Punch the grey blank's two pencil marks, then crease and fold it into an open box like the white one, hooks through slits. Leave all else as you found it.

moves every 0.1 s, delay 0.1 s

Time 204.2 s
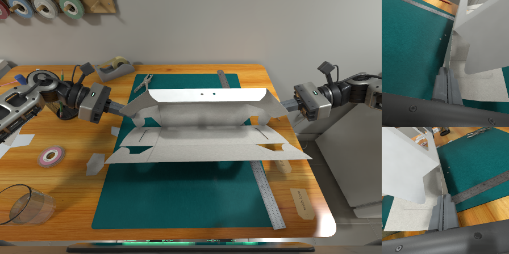C555 R560593332408537492500521598000e616542274 L458595330587549493503480402000e391566267 E500554

R499510508490490502500 L502510508490510496500
R499511509490490503500 L502510509490510497500
R499510507492492502500 L503509507492508497500
R499505504495495500500 L502505503496504499500
L501501500499501500500
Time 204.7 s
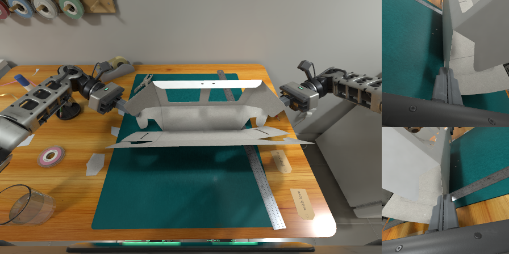C555 R560598337409529470482537591000e598550290 L459600334586541470485464408000e403567280 E500554

L501501500
R499502499500500499500
hold
R499501500
hold
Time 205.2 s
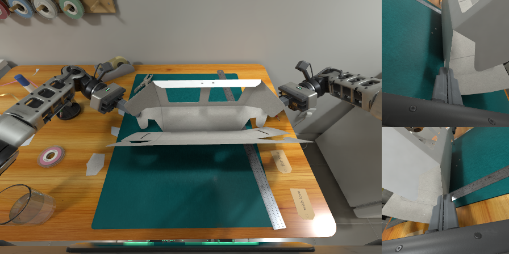C555 R560598337409529469481537591000e598551290 L459600334586541470485463408000e403567280 E500554

hold
L501499500500502504522
L500499500501503507540
L499498501502504509500
L495498501502504511500
L485496500503506517500
